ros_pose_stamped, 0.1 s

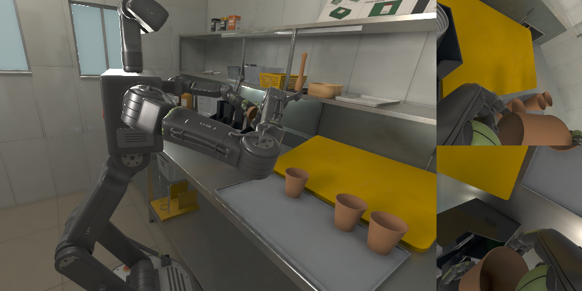R 507 -15 288, 9 99 -6, 24 -8 -97, 90, tips 15 -8 124, 25 97 125, 7 97 125, -10 40 63, -21 40 57. L 526 74 285, -26 -96 -14, -89 18 41, 37, tips 15 -11 124, 15 -83 126, 6 -43 71, -10 -40 63, -21 -39 57. Base. Camera 23 -849 512, 33 87 -36, 94 -33 6
right_pose: {position: {x: 0.5068, y: -0.0155, z: 0.2882}, orientation: {x: -0.726, y: -0.058, z: -0.116, w: 0.676}}
right_gripper: {position: 0.0897}
right_thumb: {thumb_x: 0.0151, thumb_y: -0.0078, thumb_z: 0.1243}
right_index: {index_x: 0.0253, index_y: 0.0970, index_z: 0.1252}
right_middle: {middle_x: 0.0066, middle_y: 0.0969, middle_z: 0.1252}
right_ring: {ring_x: -0.0095, ring_y: 0.0404, ring_z: 0.0629}
right_little: {little_x: -0.0209, little_y: 0.0396, little_z: 0.0568}
left_pose: {position: {x: 0.5264, y: 0.0737, z: 0.2851}, orientation: {x: 0.577, y: -0.488, z: 0.278, w: 0.593}}
left_gripper: {position: 0.0368}
left_thumb: {thumb_x: 0.0152, thumb_y: -0.0114, thumb_z: 0.1244}
left_index: {index_x: 0.0150, index_y: -0.0831, index_z: 0.1257}
left_middle: {middle_x: 0.0060, middle_y: -0.0434, middle_z: 0.0711}
left_ring: {ring_x: -0.0102, ring_y: -0.0403, ring_z: 0.0626}
left_little: {little_x: -0.0215, little_y: -0.0393, little_z: 0.0568}
base: {forward: 0.0000, left: 0.0000, turn_left: 0.000}

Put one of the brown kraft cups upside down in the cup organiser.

right_pose: {position: {x: 0.5065, y: -0.0167, z: 0.2880}, orientation: {x: -0.726, y: -0.058, z: -0.116, w: 0.676}}
right_gripper: {position: 0.0960}
right_thumb: {thumb_x: 0.0150, thumb_y: -0.0106, thumb_z: 0.1237}
right_index: {index_x: 0.0253, index_y: 0.1070, index_z: 0.1242}
right_middle: {middle_x: 0.0066, middle_y: 0.1069, middle_z: 0.1252}
right_ring: {ring_x: -0.0095, ring_y: 0.0404, ring_z: 0.0639}
right_little: {little_x: -0.0215, little_y: 0.0397, little_z: 0.0575}
left_pose: {position: {x: 0.5264, y: 0.0734, z: 0.2851}, orientation: {x: 0.577, y: -0.488, z: 0.278, w: 0.593}}
left_gripper: {position: 0.0339}
left_thumb: {thumb_x: 0.0155, thumb_y: -0.0132, thumb_z: 0.1243}
left_index: {index_x: 0.0152, index_y: -0.0808, index_z: 0.1257}
left_middle: {middle_x: 0.0060, middle_y: -0.0434, middle_z: 0.0710}
left_ring: {ring_x: -0.0103, ring_y: -0.0405, ring_z: 0.0623}
left_little: {little_x: -0.0206, little_y: -0.0392, little_z: 0.0577}
